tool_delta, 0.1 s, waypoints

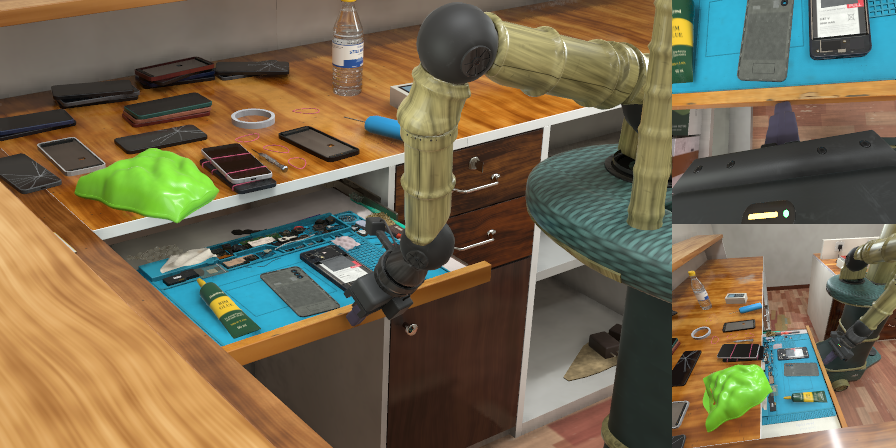R 39 861 1504, -42 79 45, 73 0 69, 0. Camera 869, 0 42 91, 100 -1 0

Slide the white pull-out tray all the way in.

R578523561497522504501
